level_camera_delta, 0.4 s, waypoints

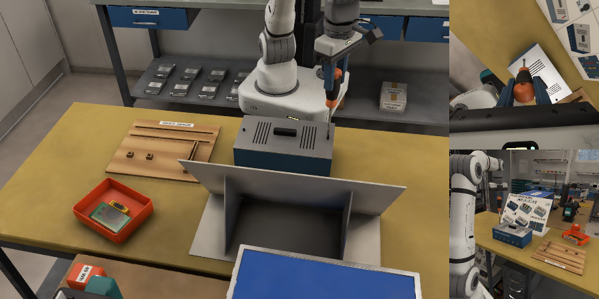R 212 564 836, 0 100 -1, -74 -1 -67, 31. Camera 1712, -5 67 74, 100 7 0

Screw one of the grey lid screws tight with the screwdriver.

R500503500501613499469
